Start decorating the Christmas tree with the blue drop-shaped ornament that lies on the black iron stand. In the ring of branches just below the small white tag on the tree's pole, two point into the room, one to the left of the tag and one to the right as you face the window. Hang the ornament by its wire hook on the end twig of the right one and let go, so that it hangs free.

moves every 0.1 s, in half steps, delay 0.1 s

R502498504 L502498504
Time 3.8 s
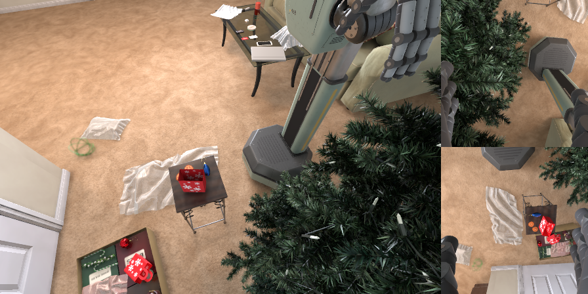C556 R532541439500600499530500405126t500425645i523574647m500574647r477574647e560486510 L567549338500600499470501595126t500576645i523426647m500426647r477426647e582488414

L486506491497498499500t500496500i500504500m500504500r500504500e495502496
R502500504 L462516475493494499500t500493500i500508500m500508500r500508500e486506490
L438528458491492500500t500490500i500510500m500510500r500510500e462514479
L422538446488490499500t500489500i500510500m500510500r500510500e443524469
L415548441486488498500t500491500i500510500m500510500r500510500
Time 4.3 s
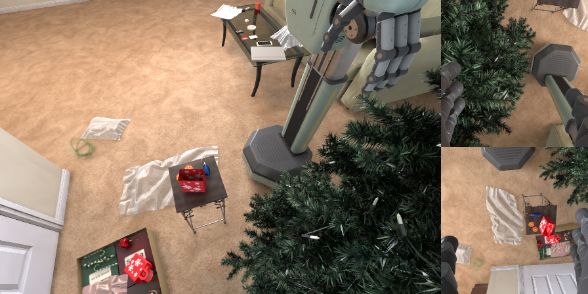C556 R532541439500600499530500405126t500425645i523574647m500574647r477574647e560486510 L557554330501600495465505594115t500568645i523435647m500435647r477435647e578490411

L418552441484488499500t500492500i500511500m500511500r500511500
L421552444482490500500t500494500i500511500m500511500r500511500
L423556443480492501500t500494500i500511500m500511500r500511500
L425560442479492499500t500493500i500511500m500511500r500511500
L425566442479492499500t500492499i500511500m500511500r500511500
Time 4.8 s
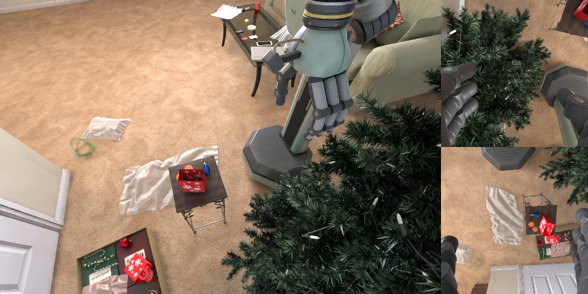C556 R532541439500600499530500405126t500425645i523574647m500574647r477574647e560486510 L535569313503598480457519588089t500557646i523451647m500451647r477451647e560500403

L425570442477492499500t500492499i500504500m500504500r500504500
L427570443475492500500t500491500i500505500m500505500r500505500
L431574446475494500500t500490500
L435576448472496499500t500499500i500502500m500502500r500502500
L436578450470496500500t500492499i500506499m500506499r500506499
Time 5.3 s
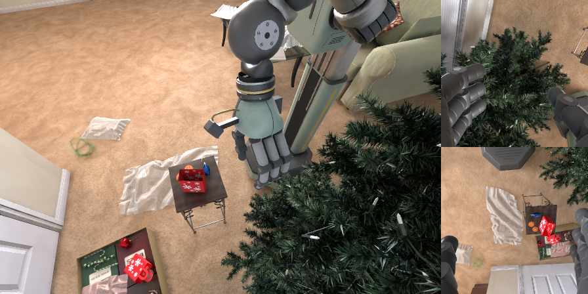C556 R532541439500600500530500405126t500425645i523574647m500574647r477574647e560486510 L514589296507592461451537579069t500546645i523460647m500460647r477460647e543517397

L436582450469496501500t500500499i500501500m500501500r500501500e452582494
L437586454469498501500t500496500e455588496
L439588457468502503500
L439592462467504506500t500497500
L439594466465506507500t500498500
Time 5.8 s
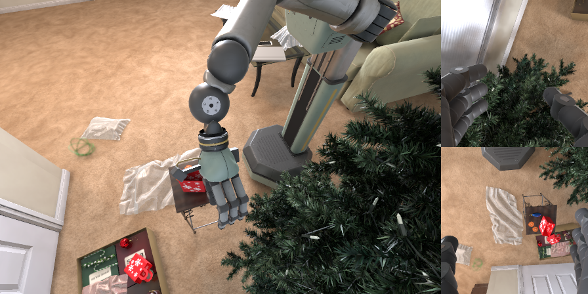C556 R532541439500600500530500405126t500425645i523574647m500574647r477574647e560486510 L496613282508578437450557565063t500542645i523461647m500461647r477461647e530540395

L442594471464508510500
L443598478464512514500
L449594484465518516500e490610507
L452596491466522518500
L459584499469524518500
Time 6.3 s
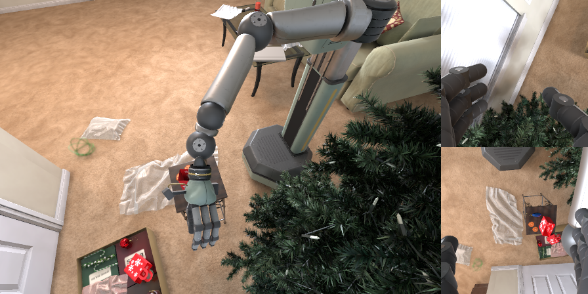C556 R532541439500600500530500405126t500425645i523574647m500574647r477574647e560486510 L480640274492555417449569551062t500541645i523461647m500461647r477461647e524570397

L463578506472528519500
L471564513478532518500
L478560518480536517500
L482550523482538514500e523572497
L488544529485538510500
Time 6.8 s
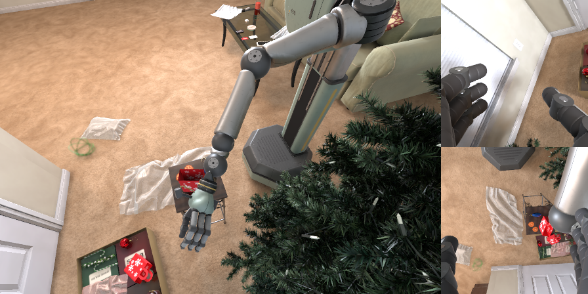C556 R532541439500600500530500405126t500425645i523574647m500574647r477574647e560486510 L471659276461532414451572550062t500541645i523461647m500461647r477461647e528596399

L491538534488540506500
L493536538492542502500
L496532540494542501500
L500530543496540497500
L501528545499540494500e518528491
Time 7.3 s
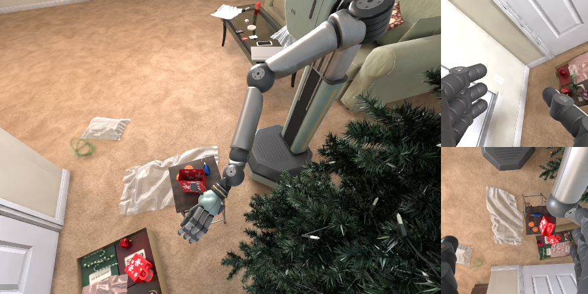C556 R532541439500600500530500405126t500425645i523574647m500574647r477574647e560486510 L467670286430524433470575559062t500541645i523461647m500461647r477461647e534611399

L503526548500540491500e515524490
L504526550501540488500e515524494
L506524551502540487500
L509520552504540487500
L512518553505538484500
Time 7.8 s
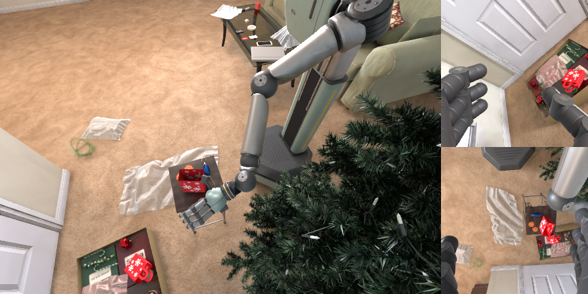C556 R532541439500600500530500405126t500425645i523574647m500574647r477574647e560486510 L468678300413533464502576565062t500541645i523461647m500461647r477461647e538618398

L509514552507536483500
L508512554508536480500
L512508553509534479500
L511502555509534477500
L508496554509532475500
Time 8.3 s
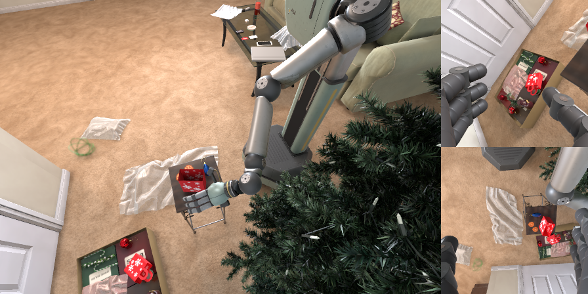C556 R532541439500600500530500405126t500425645i523574647m500574647r477574647e560486510 L470682315414551496537568564062t500541645i523461647m500461647r477461647e542623399

L505494558508530473500
L501488558507528469500
L497486560506526468500
L497484563505522466500
L492486567501518463500
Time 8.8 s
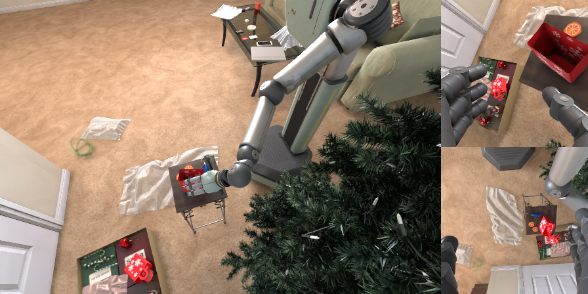C556 R532541439500600500530500405126t500425645i523574647m500574647r477574647e560486510 L471681331434572521570548553062t500541645i523461647m500461647r477461647e547630401

L488488576496516462500
L489494582492514463500
L490500589488510464500
L493508594485508463500
L499520606483508464500
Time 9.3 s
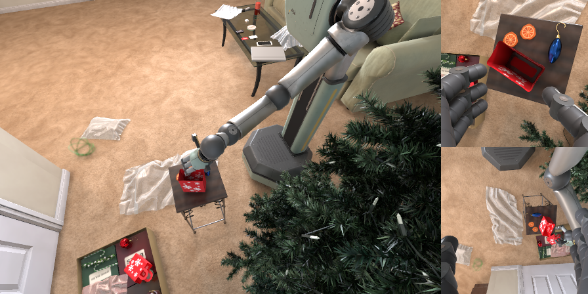C556 R532541439500600500530500405126t500425645i523574647m500574647r477574647e560486510 L469681353467592521588522542062t500541645i523461647m500461647r477461647e554637402

L506528612480506465500
L513534606479504473500
L517534593482504478500
L519530576486504482500
L517524559488504486500
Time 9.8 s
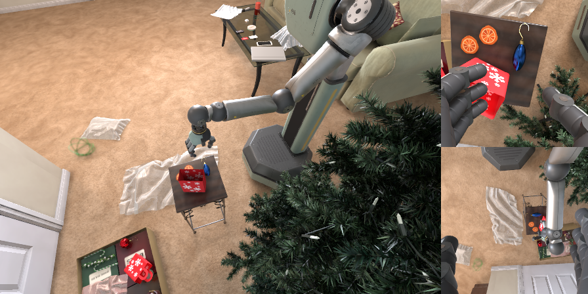C556 R532541440500600500530500405126t500425645i523574647m500574647r477574647e560486510 L472690380495600504593503536062t500541645i523461647m500461647r477461647e561643403

L512516536492502493500
L506504515
hold
L501498502502500499500
hold
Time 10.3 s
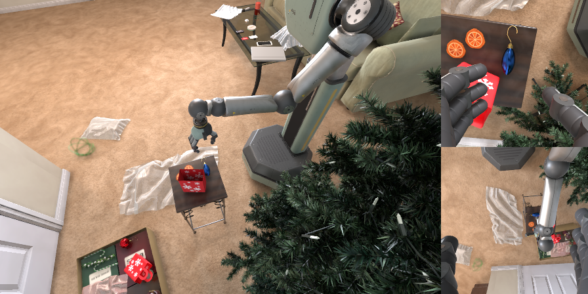C556 R532541439500600500530500405126t500425645i523574647m500574647r477574647e560486510 L475693386499600500594501535062t500541645i523461647m500461647r477461647e563644404

hold
R502502504e497504499 L500500500
R504514503e497516499 L500512500e496512497
R504530503e499532498 L501528502e496528497
R501542502e493542499 L501540502e497538499
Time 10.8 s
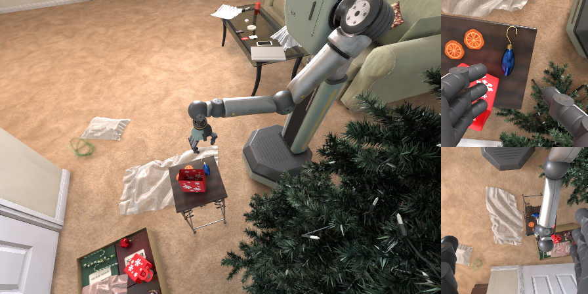C556 R532543439500600499530500405126t500425645i523574647m500574647r477574647e560488510 L474696386500600500594500535062t500541645i523461647m500461647r477461647e563645404

R501550502e478544505 L501548502e498540501
R502546504e481542503 L501544502e498540501
R502542504e491542500 L503540501e497538499
R504540503e497542499 L503538501e497540499
R504536503e503540496 L503536501e497540499
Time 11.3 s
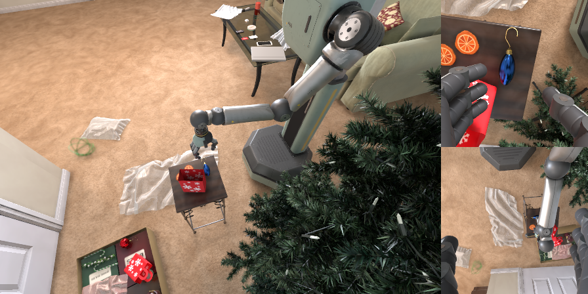C556 R532556440500600500530500405126t500425645i523574647m500574647r477574647e556499511 L474709386500600500594500535062t500541645i523461647m500461647r477461647e563656404

R504538503e499542498 L503538501e497540499
R503538501e499540498 L501538502e497538499
R501538502e499540498 L501538502e497538499
R502538504e501540497 L501536502e497538499
R504532503e512540494 L503530501e496538497
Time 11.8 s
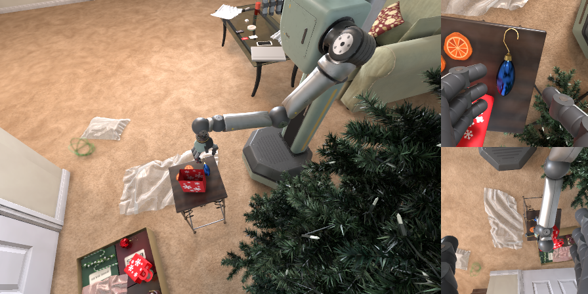C556 R532567439500600499530500405126t500425645i523574647m500574647r477574647e557510511 L474720386500600500594500535062t500541645i523461647m500461647r477461647e563667404

R503518501e524530490 L501516502e496530497
R503504501e514512493 L500502500
Re500502496
hold
hold
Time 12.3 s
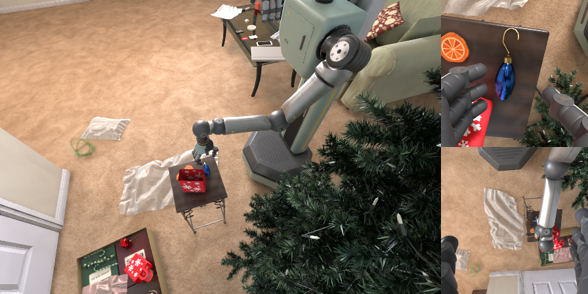C556 R532570439500600500530500405126t500425645i523574647m500574647r477574647e560516510 L474723386500600500594500535062t500541645i523461647m500461647r477461647e563673403

L498514492500504500500t500497500i500503500m500503500r500503500
L497530481498508501500t500495500i500505500m500505500r500505500
L497544472498510501500t500495500
L497550472500510500500t500498500i500501500m500501500r500501500
L498552483500506500500t500492499i500504499m500504499r500504499
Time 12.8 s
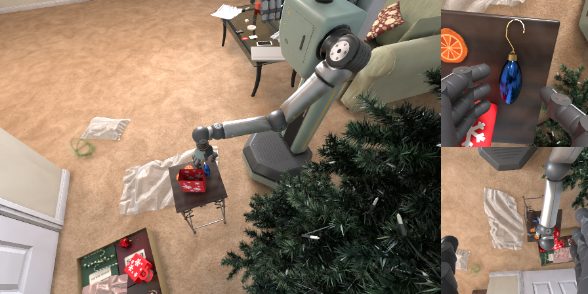C556 R532571439500600499530500405126t500425645i523574647m500574647r477574647e560516510 L473730381500600500596500529055t500538645i523465647m500465647r477465647e562673403

L500548496t500499500i500501500m500501500r500501500
L502536499t500495499i500503499m500503499r500503499
L503526501t500501500i500499500m500499500r500499500
L501512502
hold
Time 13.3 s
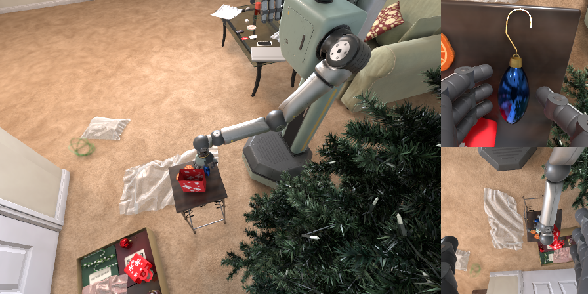C556 R532571439500600500530500405126t500425645i523574647m500574647r477574647e560516510 L473741380500600500596500528049t500534644i523467646m500467646r477467646e560672402

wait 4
L503496501
hold
hold
hold
L501500502t500497500i500503500m500503500r500503500
L503502501t500496500i500505500m500505500r500505500
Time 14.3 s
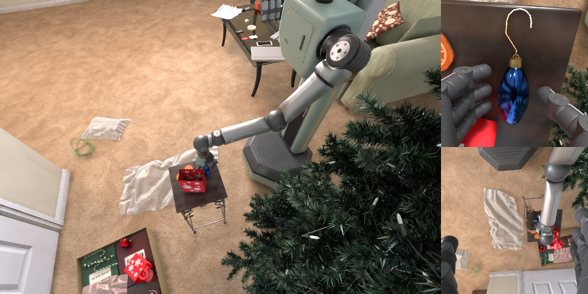C556 R532571439500600500530500405126t500425645i523574647m500574647r477574647e560516510 L473741380500600500596500528051t500535645i523466646m500466646r477466646e560672402

Lt500496500
Lt500495500i500505500m500505500r500505500
L500498500i500505500m500505500r500505500
Lt500496500i500505500m500505500r500505500
Lt500496500i500505500m500505500r500505500
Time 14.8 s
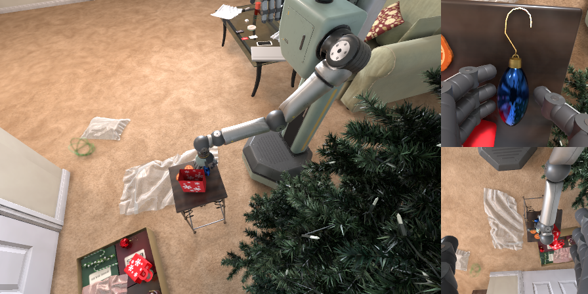C556 R532571439500600500530500405126t500425645i523574647m500574647r477574647e560516510 L473742380500600500596500528040t500530645i523472646m500472646r477472646e560672402

Lt500496500i500505500m500505500r500505500
Lt500496500i500504500m500505500r500504500
Lt500501500i500505500m500499500r500505500
Li500504500m500499500r500501500
Li500504500r500499500
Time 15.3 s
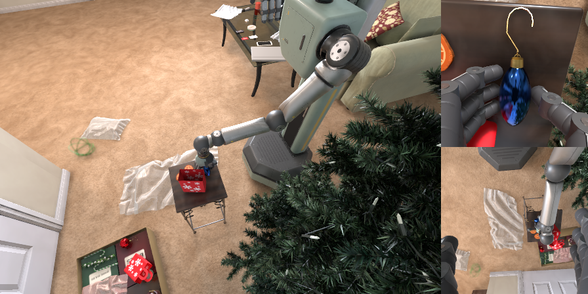C556 R532571439500600500530500405126t500425645i523574647m500574647r477574647e560516510 L473742379500600500596500528034t500527645i523479646m500476647r477478647e560672402

Li500505500r500499500
hold
Lt500497500i500500499m500502500r500502500
Lt500493498i500500499m500504499r500504499
Lt500494498m500503499r500503499
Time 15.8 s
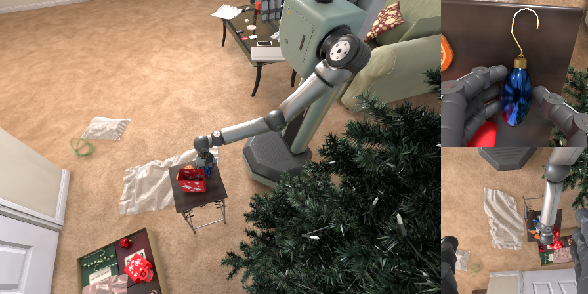C556 R532571439500600500530500405126t500425645i523574647m500574647r477574647e560516510 L473742379500600500596500528036t500529645i523483647m500475647r477478647e560672402

Li500502499m500503499r500503499
L501494502t500494499i500504499m500504499r500504499
L501468502t500493499
L501438502501500502500
L498420501501494511500
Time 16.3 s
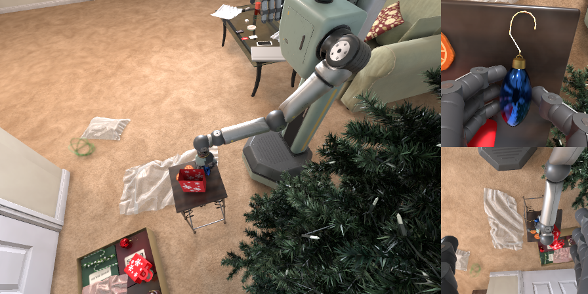C556 R532571439500600500530500405126t500425645i523574647m500574647r477574647e560516510 L473739380500600500596500528033t500527644i523482646m500477646r477479646e561672402

L495416503499488521500
L497420504499482528500t500492498i500504499m500504499r500505499
L500426504501480531500t500490498m500505499r500506499
L503426501501480531500t500490497i500505499
L504428495501480531500m500506499
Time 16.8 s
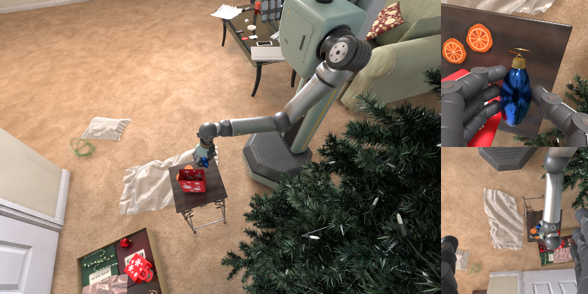C556 R532571439500600500530500405126t500425645i523574647m500574647r477574647e560516510 L472718380480598499590519539032t500527645i523482646m500477646r477479647e569677405

L503434492501478531500t500490497r500506498
L502438490500478530500
L496442488500478530500
L490446485500478530500
L484458479499478528500
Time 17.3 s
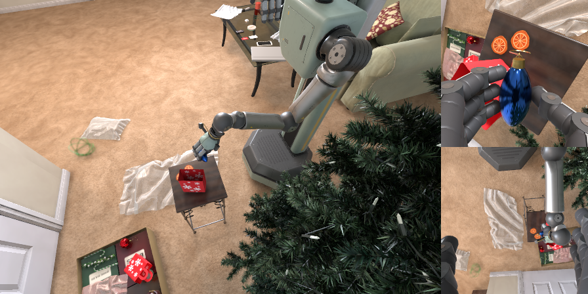C556 R532571439500600500530500405126t500425645i523574647m500574647r477574647e560516510 L471699377452588492570543556032t500526645i523483646m500477647r477479647e578682410

L476464472497476529500
L469472467495476530500
L464478465492476529500
L459486460492474527500
L459488456490474528500
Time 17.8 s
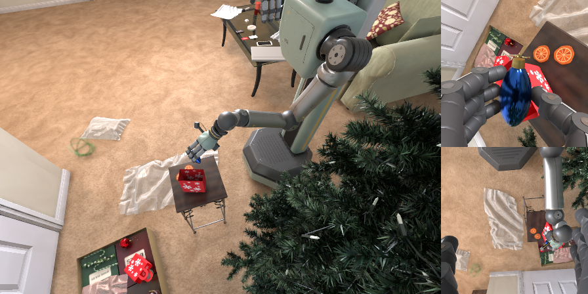C556 R532571439500600500530500405126t500425645i523574647m500574647r477574647e560516510 L464690368434572477542561567032t500526645i523483646m500477647r477479647e579682412

L463490454488476529500
L464490453487476527500
L472488451487476527500
L480484454484476526500
L491478457484478526500
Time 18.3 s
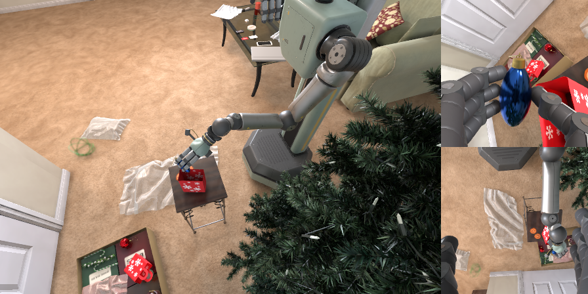C556 R532571439500600500530500405126t500425645i523574647m500574647r477574647e560516510 L453687355426550454509574566032t500526645i523483646m500477647r477479647e576681411

L500472457483478527500
L511466460483478527500
L517460464483478529500
L526454468485480528500
L536448470485480528500
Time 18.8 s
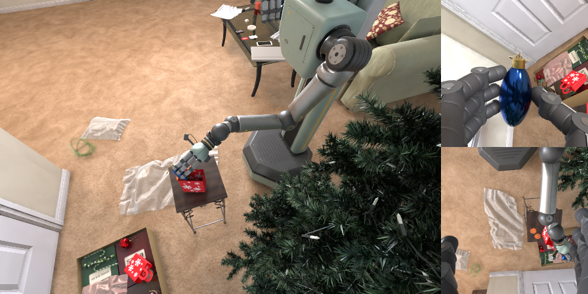C556 R532571439500600500530500405126t500425645i523574647m500574647r477574647e560516510 L454679343429523433476581553032t500526645i523483646m500477647r477479647e576681411

L545444474486478530500
L550442479488478529500
L556438482488478529500
L562438486489478531500
L566438488489478531500
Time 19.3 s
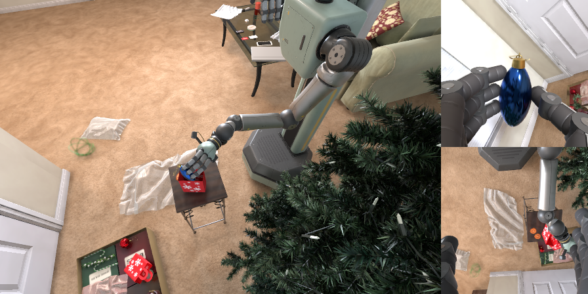C556 R532571439500600500530500405126t500425645i523574647m500574647r477574647e560516510 L466663335441496419445576536032t500526645i523483646m500477647r477479647e579682414

L571438490491476530500
L573442493490476528500
L575442497490476528500e504502512
L578442498488476529500e504502495
L577446500487476527500e504502487
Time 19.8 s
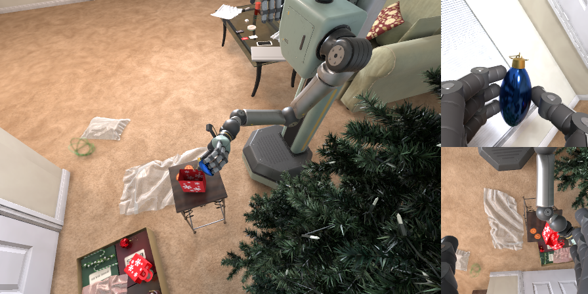C556 R532571439500600500530500405126t500425645i523574647m500574647r477574647e560516510 L486647332464475410421559515032t500526645i523483646m500477647r477479647e582683419

L579448504485476528500e502500495
L579450509484476526500
L581450512482476525500
L581450512481476524500
L580452515479476525500
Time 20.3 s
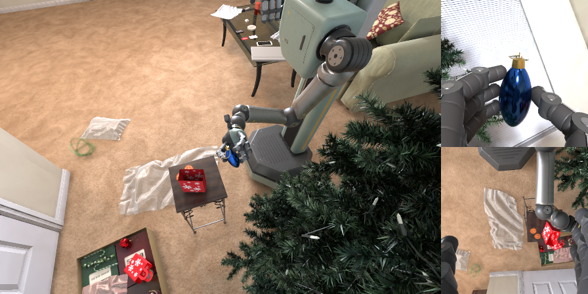C556 R532571439500600500530500405126t500425645i523574647m500574647r477574647e560516510 L508632333493457410408538489032t500526645i523483646m500477647r477479647e583684419

L580454519478478523500
L580454524477478521500
L576458526476478519500
L568462527475480517500
L559468526478484514500
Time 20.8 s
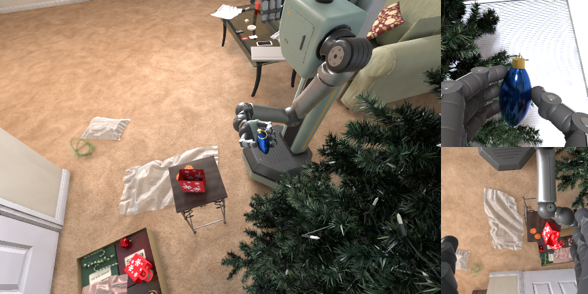C556 R532571439500600500530500405126t500425645i523574647m500574647r477574647e560516510 L531620339521441422408514465032t500526645i523483646m500477647r477479647e585684420

L545476522483488511500
L533484516489490508500
L516490510493494504500
hold
L501498502
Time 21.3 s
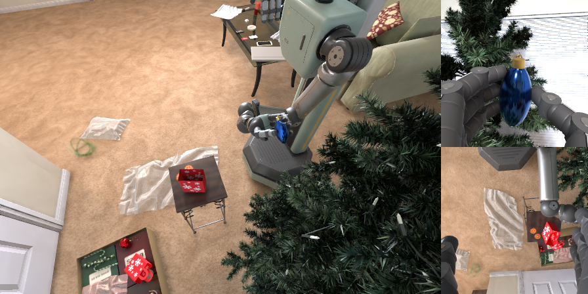C556 R532571439500600500530500405126t500425645i523574647m500574647r477574647e560516510 L542615344534433434411500454032t500526645i523483646m500477647r477479647e586684420

hold
L503496501500498500500
L506488490504492503500
L508480476505484504500
L510472463505478506500
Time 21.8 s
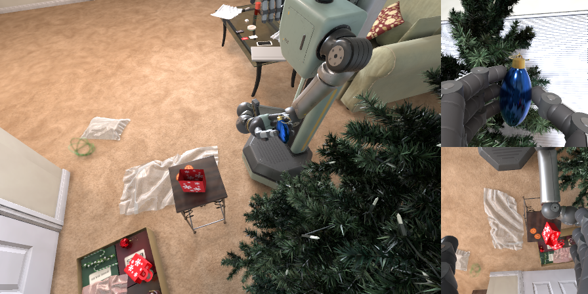C556 R532571439500600500530500405126t500425645i523574647m500574647r477574647e560516510 L542613342538435434413500450032t500526645i523483646m500477647r477479647e584684419

L514466457508474507500
L516462453509472509500e419462488
L516462453509470509500e416454490
L514464457509472509500
L515462456509472509500e425448469
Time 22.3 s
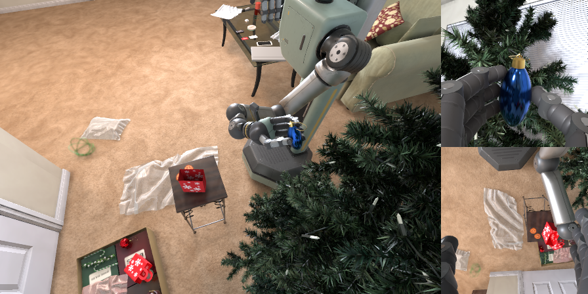C556 R532571439500600500530500405126t500425645i523574647m500574647r477574647e560516510 L546604329559443443429499429032t500526645i523483646m500477647r477479647e564675414

L515468459508476507500e435448480
L512472467505480506500e444450479
L509478475505484504500
L509482482504488503500
L505490493503494501500
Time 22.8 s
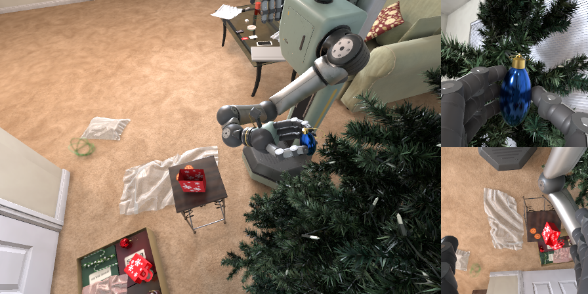C556 R532571439500600500530500405126t500425645i523574647m500574647r477574647e560516510 L549597319572450453445500416032t500526645i523483646m500477647r477479647e548662407

hold
L501498502
hold
L504496503498498501500
L506488503496492500500e488486499
L510480502492486497500e479476495
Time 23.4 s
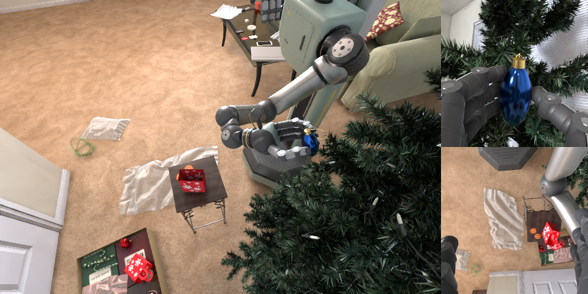C556 R532571439500600500530500405126t500425645i523574647m500574647r477574647e560516510 L550596318574450455448500415032t500526645i523483646m500477647r477479647e546660405

L513472500489480497500e479470482
L518464500489476497500
L520462499492476497500
L521464496496480497500
L525476496500488500500
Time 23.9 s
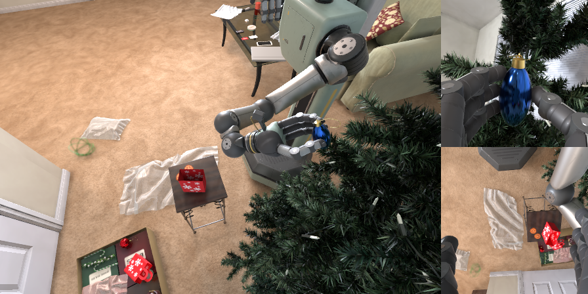C556 R532571439500600500530500405126t500425645i523574647m500574647r477574647e560516510 L554588318579445474465494406032t500526645i523483646m500477647r477479647e541652399

L529490496
L528500497500500504500
L523510497503500510500e489490513
L515518499507500517500e470468529
L507522501508500520500e465454532
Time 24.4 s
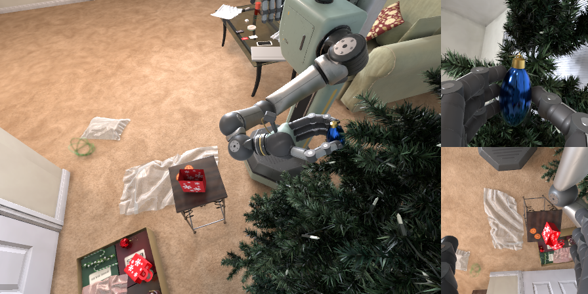C556 R532571439500600500530500405126t500425645i523574647m500574647r477574647e560516510 L560588316583450476469494405032t500526645i523483646m500477647r477479647e541651396

L507520501507500517500e470458525
L512520501506500515500e480468517
L520518499505500513500
L523512497504500512500
L527508495505500509500
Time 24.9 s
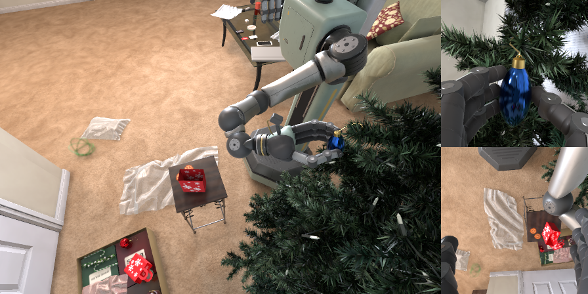C556 R532571439500600500530500405126t500425645i523574647m500574647r477574647e560516510 L563595315589464474470495405032t500526645i523483646m500477647r477479647e534643402

L527504495504500507500
L527502495502500508500
L527502495502500508500
L527502495504500507500
L523502497503500505500
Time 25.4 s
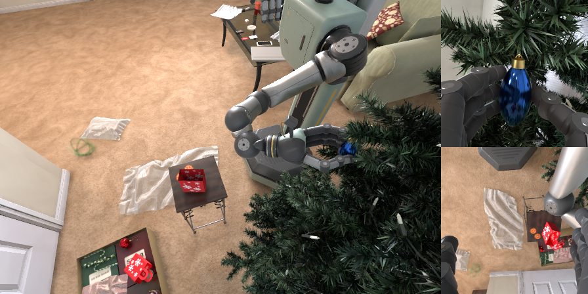C556 R532571439500600500530500405126t500425645i523574647m500574647r477574647e560516510 L570596313592471473470496405032t500526645i523483646m500477647r477479647e534643401

L519502497501502506500
L515500499
L508498503501500502500
L504498503
hold
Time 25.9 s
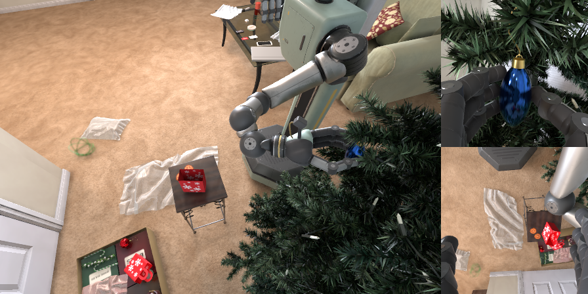C556 R532571439500600500530500405126t500425645i523574647m500574647r477574647e560516510 L574597312593475472470496405032t500526645i523483646m500477647r477479646e535643400

hold
hold
hold
hold
L503496505
hold
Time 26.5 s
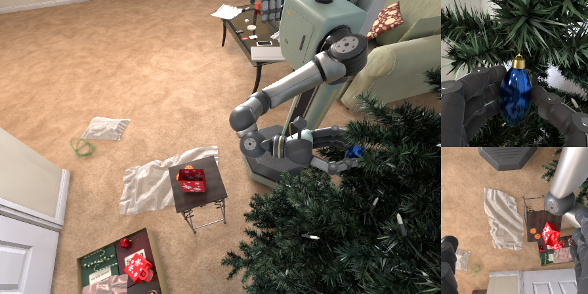C556 R532571439500600500530500405126t500425645i523574647m500574647r477574647e560516510 L574597311593475472470496405032t500526645i523483646m500477647r477479646e535643400

hold
hold
Le501500493
Le508508480
Le514514470
Le516514467
